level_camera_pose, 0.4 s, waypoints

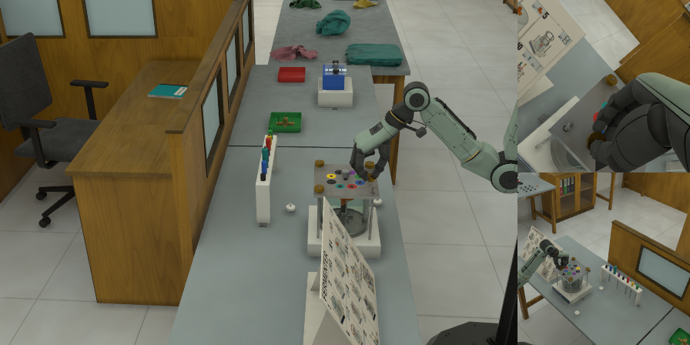R 304 894 1578, 4 99 10, -99 5 -9, 10, tips 21 44 148, 30 74 149, 8 71 149, -14 51 67. Base. Camera 1151, -1 49 87, 100 3 0
R576723644504599510401505491010t500500500i500500500m500500500r500500500 B500500500

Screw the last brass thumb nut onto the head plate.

R576727646504599511401505491000t502517494i499492497m499494498
